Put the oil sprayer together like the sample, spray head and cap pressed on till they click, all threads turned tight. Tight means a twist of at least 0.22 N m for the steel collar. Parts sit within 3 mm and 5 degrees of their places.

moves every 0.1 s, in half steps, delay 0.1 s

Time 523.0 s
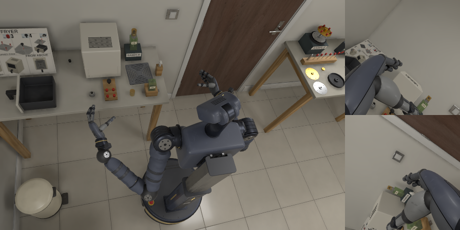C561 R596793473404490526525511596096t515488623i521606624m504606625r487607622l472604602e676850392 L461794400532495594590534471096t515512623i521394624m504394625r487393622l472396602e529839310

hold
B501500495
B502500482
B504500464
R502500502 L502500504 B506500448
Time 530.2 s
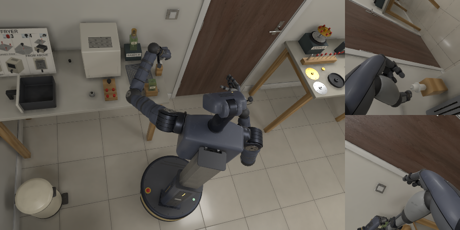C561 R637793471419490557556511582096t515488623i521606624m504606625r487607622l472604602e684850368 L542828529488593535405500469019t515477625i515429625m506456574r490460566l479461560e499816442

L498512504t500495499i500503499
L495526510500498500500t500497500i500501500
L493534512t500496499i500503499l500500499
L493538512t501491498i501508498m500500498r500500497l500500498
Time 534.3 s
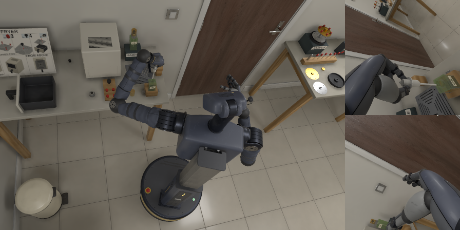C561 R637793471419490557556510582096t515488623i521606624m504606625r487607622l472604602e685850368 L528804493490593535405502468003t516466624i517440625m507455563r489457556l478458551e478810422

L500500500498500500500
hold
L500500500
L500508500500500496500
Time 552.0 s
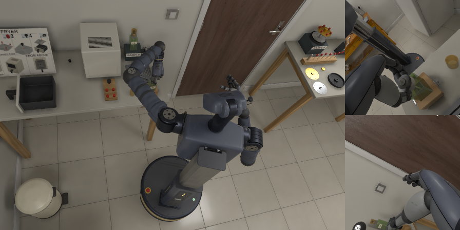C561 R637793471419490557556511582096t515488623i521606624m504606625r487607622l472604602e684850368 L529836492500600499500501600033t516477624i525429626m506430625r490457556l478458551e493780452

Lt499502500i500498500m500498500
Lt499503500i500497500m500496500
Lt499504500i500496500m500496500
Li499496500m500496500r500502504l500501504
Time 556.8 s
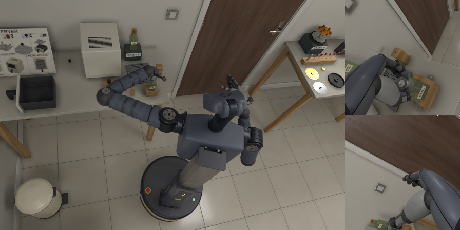C561 R637793471419490557556511582096t515488623i521606624m504606625r487607622l472604602e684850368 L528836492499600499456499410032t516477624i524432626m507428625r490459558l479460553e464775412

L498500502502574498500
L498500502500574498500
Re500502500 L498500502500580500500t499484497r500498499l500499499e514498539
L500500502500588500500
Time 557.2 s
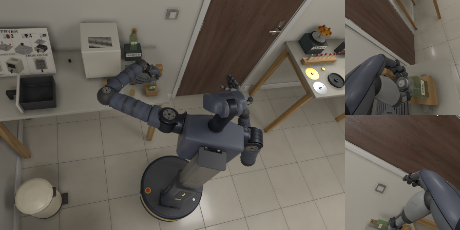C561 R637793471419490557556511582096t515488623i521606624m504606625r487607622l472604602e684850368 L528836492500600500415500447032t516477624i524432626m507428625r490458556l478459552e465775414

L500500504500596500500
L500500504498600498500
L502500502498602498500
L502502502498604500500e555502581
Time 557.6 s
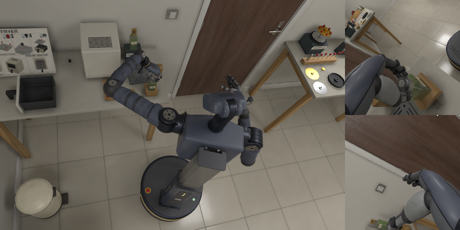C561 R637793471419490557556511582096t515488623i521606624m504606625r487607622l472604602e684850368 L528836492500600501400500505032t515477625i524432626m507428625r490457556l478458551e470776427

L502500502500606500500
L504500502498606500500
L504502502498604502500e564500566
L504502502500604502500
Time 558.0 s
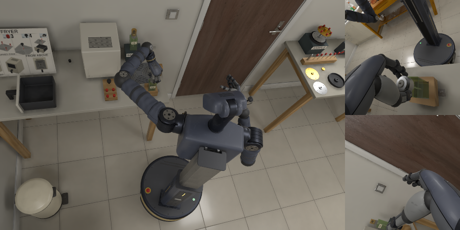C561 R637793471419490557556511582096t515488623i521606624m504606625r487607622l472604602e684850368 L528836492501600500439500579032t515477625i524432626m507429625r490457556l478458551e482777443

L502500500500594502500
L502500500498578502500e536490530
L502502500498554502500t500492498i499504499m500504499
L502500500498526502500t500499500i500499500m500500501
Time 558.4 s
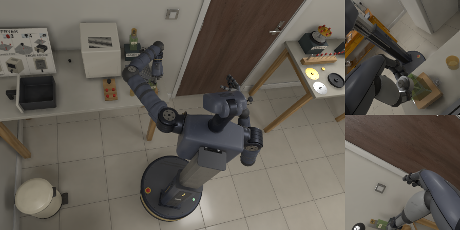C561 R637793471419490557556511582096t515488623i521606624m504606625r487607622l472604602e684850368 L528836492501600500493500600032t515477625i524432625m507429625r490457556l478458551e492776452

L502500500498508500500t500501500i500498500m500498500
L500500500500502500500t499502500i500497500m500497500
Lt499503500i500497500m500496500
Lt499505500i500493500m500495500r500501502l500501501
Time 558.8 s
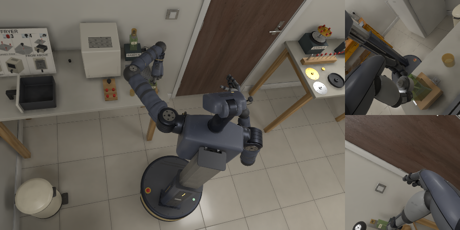C561 R637793471419490557556511582096t515488623i521606624m504606625r487607622l472604602e684850369 L528836493501600500505500600036t516480625i525430626m507426626r490457556l478458551e494775453

Lm500498500r500504504l501503503
L500500500t500502500i499497500r500501505l500501504
L500500500500486500500r500501503l500501503
L500500500500462500500t500499500r500499505l500500502
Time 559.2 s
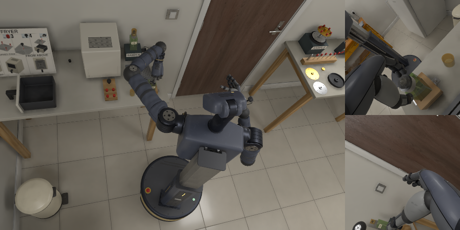C561 R637793471419490557556511582096t515488623i521606624m504606625r487607622l472604602e684850369 L528836493500600500504500600046t515484625i524423626m507423626r490459560l478460554e494775453

L500500500500436500500l500500503
L498500498500412500500
L498500498500400500500r500500502l501500502e447504451
L498500498500396500500l501500502
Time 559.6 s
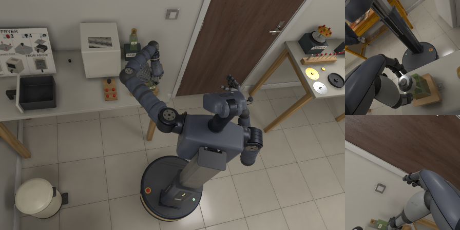C561 R637793471419490557556511582096t515488623i521606624m504606625r487607622l472604602e684850368 L528836493500600500461500592045t515483625i524423626m507423626r490459564l478460557e488777449

L500500498500394498500r500501501e438494434
L500500498502394498500r500501501l500500501
L500498498502396500500
L500498498500396500500
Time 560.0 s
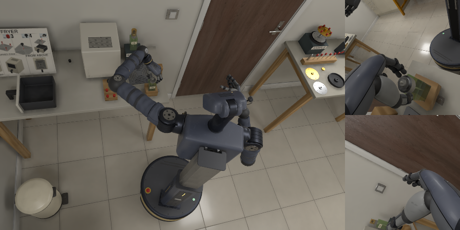C561 R637793471419490557556511582096t515488623i521606624m504606625r487607622l472604602e684850368 L528836492500600500404500529045t515483625i524423626m507423626r490460566l478461559e476776435

L500498498502398498500
L500498498502404498500
L502500498502412500500
L502500500500420500500
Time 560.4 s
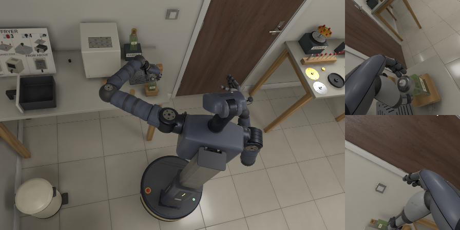C561 R637793471419490557556511582096t515488623i521606624m504606625r487607622l472604602e684850368 L528836492500600500406500465045t515483625i524423626m507423626r490460566l478461559e466776419

L502500500500426500500
L502500500500426500500
L502500498500426500500
L500500498500426500500
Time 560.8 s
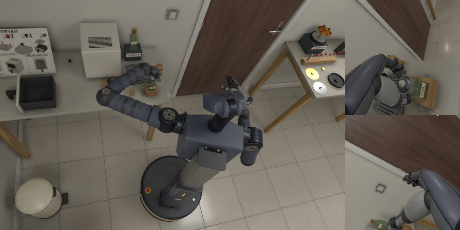C561 R637793471419490557556511582096t515488623i521606624m504606625r487607622l472604602e684850368 L528836492500600500446500416045t515483625i524423626m507423626r490460566l478461559e464775412

L500500502502424500500e505498520
L502498504502418500500
L502498502500410500500
L500500502500402500500e535502576
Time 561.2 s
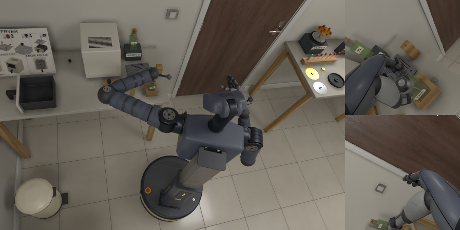C561 R637793471419490557556511582096t515488623i521606624m504606625r487607622l472604602e684850368 L528836492500600500501500400045t515483625i524423626m507423626r490460566l478461559e465775416

L500500502500396500500
L500498502500394502500
L502500502498398502500t500495500i500505500m500505500e560504588
L502500500498422502500t500494500i500506500m500506500
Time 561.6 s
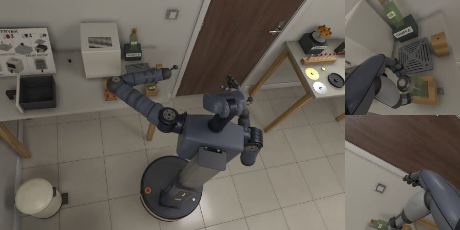C561 R637793471419490557556511582096t515488623i521606624m504606625r487607622l472604602e684850368 L528836492500600501569500428044t515483625i524423626m507423626r490460566l478461559e474776432

L502500500498450502500i500506500m500506500
L500502498498474500500t500495500i500506500m500500499
L500500498500496500500t500496499i500502499m500503498
L500500498500524500500t501490498i499504499m499507498r500500497l501500498
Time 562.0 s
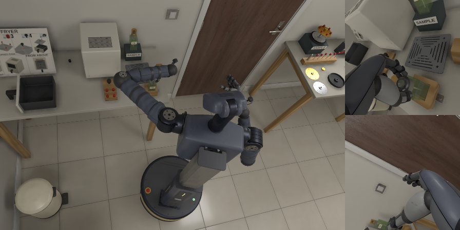C561 R637793471419490557556511582096t515488623i521606624m504606625r487607622l472604602e684850368 L528836492500600500589500454035t515478625i524430626m507427626r490460566l478461559e481777442

L500500498498550500500t501489497i499505498
L498500498498576500500i499505499r500500497l501500497
L498500498500594500500t499489497i499506499m500507498r500500497
L498500498500602500500t499487497i499507499m500508498r500500497l500500498
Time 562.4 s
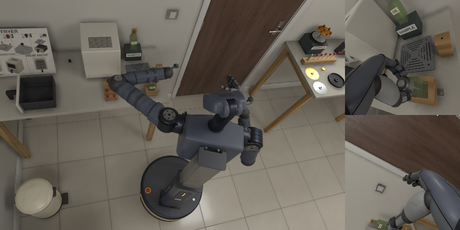C561 R637793471419490557556511582096t515488623i521606624m504606625r487607622l472604602e684850368 L528836492499600500562500421033t517477624i524430625m506428625r490460563l479461557e476776435

L498500498500604498500t498486497m500509498r500500497l500500498
L500500498500600498500t498485497r500500497l500499498
L498500498502594498500i499507498l500499498
L498500500502586498500r500499497l500499498
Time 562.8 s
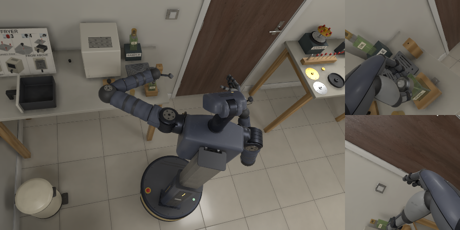C561 R637793471419490557556511582096t515488623i521606624m504606625r487607622l472604602e684850368 L528836492499600499501499400032t516477624i523431625m506429625r490460560l479460554e466776418

L498500500500578500500
L498500502500572500500
L498500502500572498500t499484496r499499499l500499499
L498500502500574498500e505496518
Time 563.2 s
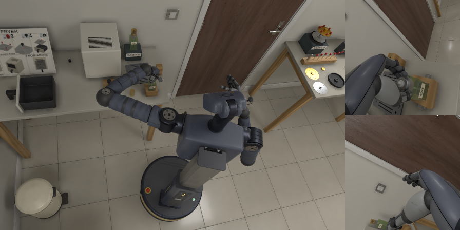C561 R637793471419490557556511582096t515488623i521606624m504606625r487607622l472604602e684850368 L528836492499600500440499420032t516477624i523431625m506429625r490459557l478459552e464775412

L498500502500574498500
L498500502500582498500r500498499l500500499
L500502502500590500500e524502559
L500502504500596500500
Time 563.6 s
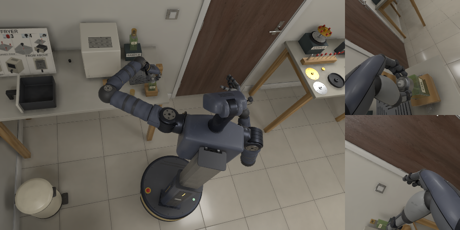C561 R637793471419490557556511582096t515488623i521606624m504606625r487607622l472604602e684849368 L528836492500600500409500459032t515477624i523431625m506429626r490458556l478458551e466775417

L500500504500602500500
L502502502498604500500
L502502502498604500500e559504584
L502502500498604500500
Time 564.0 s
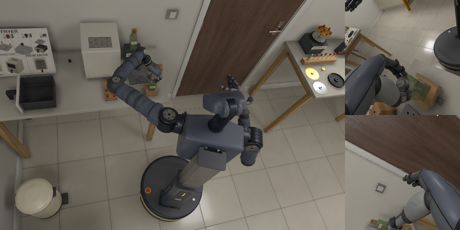C561 R637793471419490557556511582096t515488623i521606624m504606625r487607622l472604602e684850368 L528836492500600501405500531032t515477624i523431625m506429626r490457556l478458551e474777433

L502500502500604502500
L504502502498604502500t498485496m501509497e562494560
L504502500498602502500
L502500500498590502500
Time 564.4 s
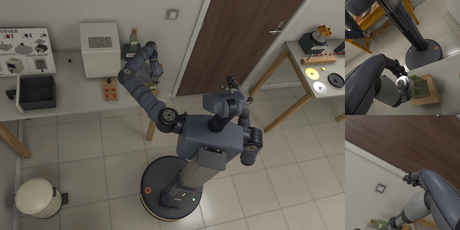C561 R637793471419490557556511582096t515488623i521606624m504606625r487607622l472604602e684850368 L528837492501600500461500592032t515477624i523431625m506429625r490457556l478458551e487776447

L502500500500572502500t498486497i500505499m500507498
L502500500500546502500t499494499i500502500m500503499
L502500500500520502500t500501500i500499500m500499500
Lt500502500i499498500m500498500
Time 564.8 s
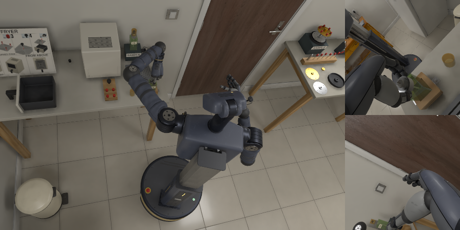C561 R637793471419490557556511582096t515488623i521606624m504606625r487607622l472604602e684851369 L528837493501600500505500600033t515478624i524431625m506428625r490457556l478458551e493776452

Lt500503500i499497500m500497500
Lt500503500i500496500m500496500
Lt500503500i500495500r500502504l501501503
Li500496500r500501503l500501503
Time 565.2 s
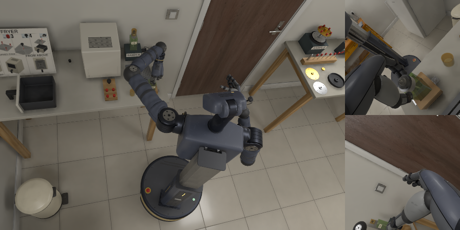C561 R637793471419490557556511582096t515488623i521606624m504606625r487607622l472604602e684850369 L528837493500600500506500600041t515481624i524426625m507424625r490457556l478458551e494776453

Lr500502507l501502506
L500500498500480500500r500500504l500501503e494494496
L500500500500454500500r500500504
L498500500500428500500r500500502l500500502
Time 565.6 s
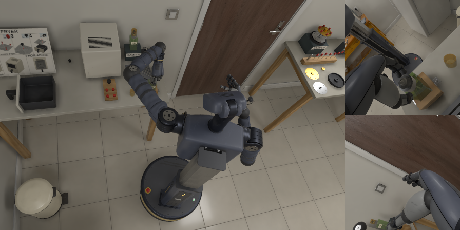C561 R637793471419490557556511582096t515488623i521606624m504606625r487607622l472604602e684850369 L528837492500600500495500600044t515483624i523423625m507423626r490459562l478460556e493775453

L498500498500408498500r500500502
L496500498500396498500e443502447
L498498498500394500500r500501501l501500502
L500500498500396500500r500501501
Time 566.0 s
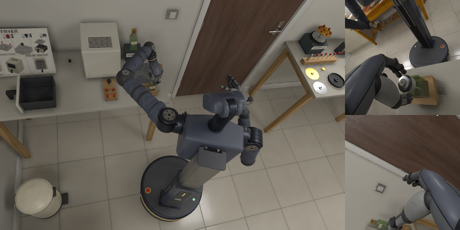C561 R637793471419490557556511582096t515488623i521606624m504606625r487607622l472604602e684850368 L528837493500600500441500580044t515483624i523423625m507423626r490459565l478461558e485777445

L500500498502396500500r500501501
L500498500502394500500e441490418
L500498498502394498500
L500498498502400498500
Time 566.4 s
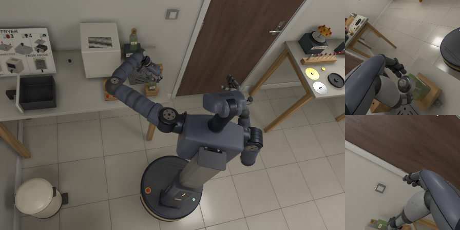C561 R637793471419490557556511582096t515488623i521606624m504606625r487607622l472604602e684850368 L528837492499600500400499505044t515483624i523423625m507423626r490460566l479461560e472776430

L500500498502406500500
L502500500502412500500
L502500500500420498500
L502500498500426498500
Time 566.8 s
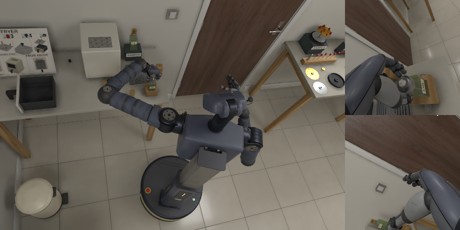C561 R637793471419490557556511582096t515488623i521606624m504606625r487607622l472604602e684850368 L528837492500600500419500441044t515483624i523423625m507423626r490460566l479461560e465775416

L502500498500428500500
L502500500500428500500
L500498502500426500500
L500498502500420500500
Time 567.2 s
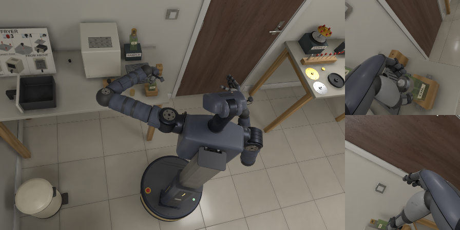C561 R637793471419490557556511582096t515488623i521606624m504606625r487607622l472604602e684850368 L528837492500600500460500408044t515483624i523423625m507423626r490460566l479461560e464775412

L500500502502412500500e515498543
L502500502502406500500
L502498502500400500500
L502500502498396502500e552504595
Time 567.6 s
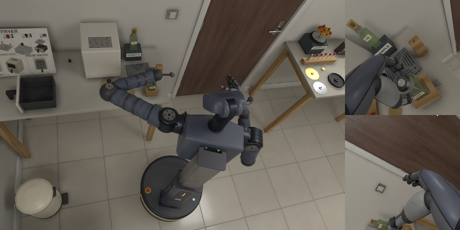C561 R637793471419490557556511582096t515488623i521606624m504606625r487607622l472604602e684850368 L528837492501600501525501403044t515483624i523423625m507423626r490460566l479461560e467775420

L500500502498394502500
L500500502500406502500t500495500i500507500m500505500
L500500500498432502500i500510500e541504554
L500500498498460500500t500495500i500504500m500505500
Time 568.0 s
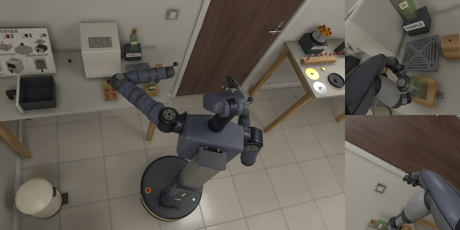C561 R637793471419490557556511582096t515488623i521606624m504606625r487607622l472604602e684850368 L528837492500600501582501442039t515481624i524427625m506426626r490460566l479461560e478777438

Lt500496500i500504500m500499500
L500500498498508500500t500498500i500501500m500502500
L500502498498534502500t500493498i500505499m500505498r500500499l500500499
L500502498500562500500t500490498i499506499m500507498r500500497l500500497
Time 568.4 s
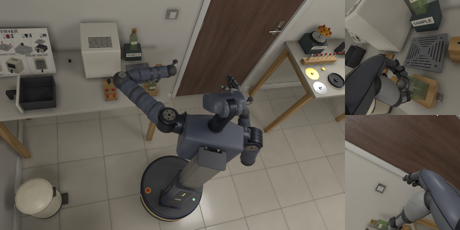C561 R637793471419490557556511582096t515488623i521606624m504606625r487607622l472604602e684850368 L528837492500600500585500447034t516478625i524430626m507427626r490460566l479461560e481777441

L500500498500586500500t499489498l501500497
L498500498500598500500t499488497i499506498m500506498r500500497
L498500498500602500500t499487497i499507498m500507498r500500497l501499498
L498500498500600498500t499486497l500500498
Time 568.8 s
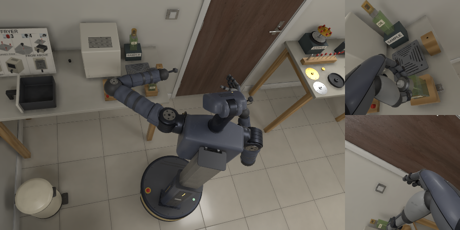C561 R637793471419490557556511582096t515488623i521606624m504606625r487607622l472604602e684850368 L528837492499600500546500411032t516477624i524431625m506428625r490460563l479461557e471776428

L498500498500594498500r500500497l500500498
L498500500502588498500l500500498
L498500500502582498500r500499497l500499498
L498500500502576500500
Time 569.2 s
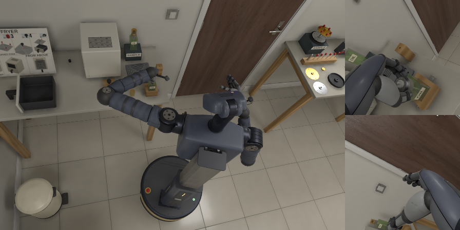C561 R637793471419490557556511582096t515488623i521606624m504606625r487607622l472604602e684850368 L528837492500600500470500404031t516477624i524432625m506428625r490460559l479460554e464775414

L498500502500572500500l500499498
Re498500500 L498500504500572498500r500499499e505494512
L498500504500572498500
L498500504500576498500
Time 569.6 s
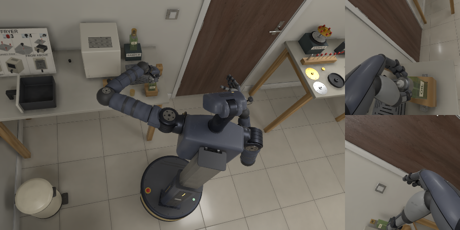C561 R637793471419490557556511582096t515488623i521606624m504606625r487607622l472604602e684850368 L528837492500600500426500433032t516477624i524432625m506428625r490459557l478459552e464775413

L498500502500586498500r499499499l500499499
L500500502500592498500
L500500502500598500500
L502500502500602500500e547504583
